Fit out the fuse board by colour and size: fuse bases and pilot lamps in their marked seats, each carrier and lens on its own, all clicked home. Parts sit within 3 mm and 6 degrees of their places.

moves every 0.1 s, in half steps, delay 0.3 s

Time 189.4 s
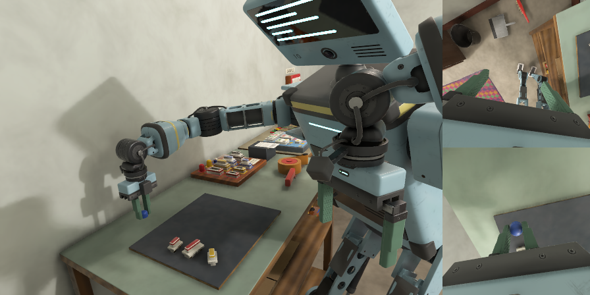C518 R429613448499600500556501583025e485553501 L545571340500600500463500593110e609493304

R538500605e547490591
R537502603
R537500603
R538500605502502500500
R537500603
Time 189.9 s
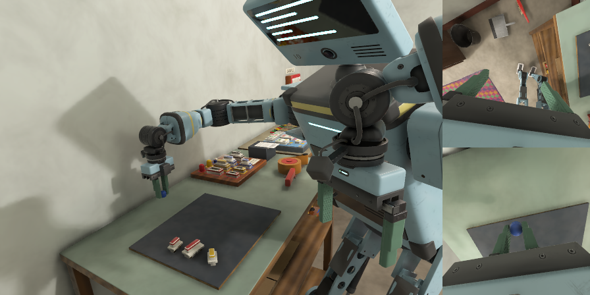C518 R440611478500600499557501582025e498551533 L545571341500600500463500593110e609493304

R537500603
R537500603
R537500603
R535500603
R535500603500502500500
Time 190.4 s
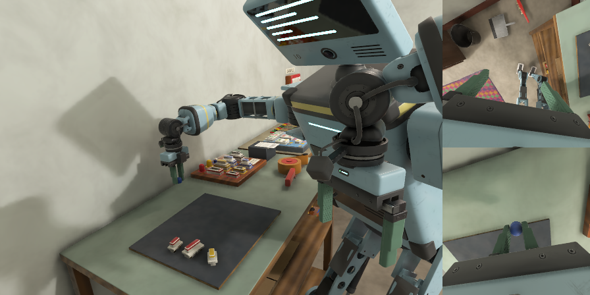C518 R451611506499600500557500582025e516550551 L545571341500600500463500593110e609493304

R538500605
R538500605
R535500603
R535500603e559496524
R537500603500502500500e554500518
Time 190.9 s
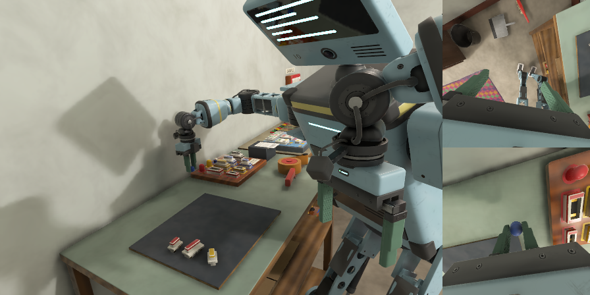C518 R460611531499600500558500582025e531548560 L545571341500600500463500593110e609493304

R538500605e552500515
R538500605e547498512 L500500500
R538502605
R538502605502502500500
R535506601
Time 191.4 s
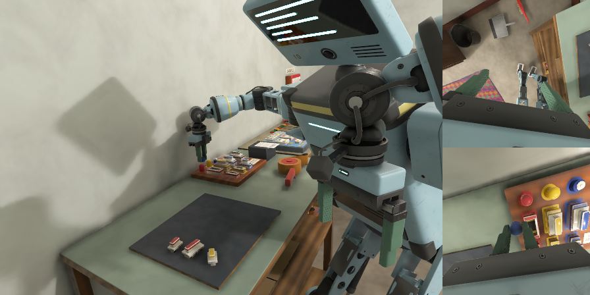C518 R470611559499600499559501581025e546547566 L545571341500600500463500593110e609493304

R532512596
R530518586
R521530559
R512538530e496508499
R504536509e496510499
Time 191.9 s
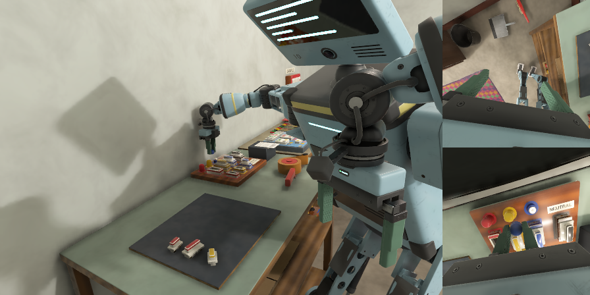C518 R481613588500600500559500581025e554546567 L545571341500600500463500593110e609493304

R500526502e496506499
R498514498e496504501
R500510500
hold
R502504500
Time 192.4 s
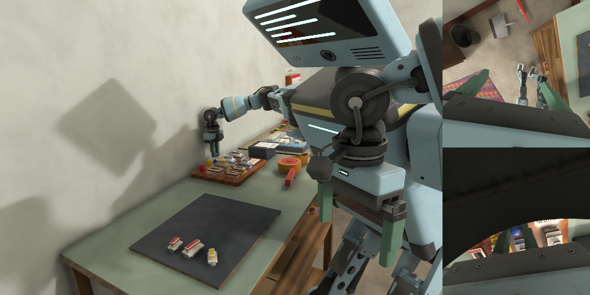C518 R483620594499600500559500581025e553547567 L545571341500600500463500593110e609493304

hold
hold
hold
R500502500500502500500
R500506498
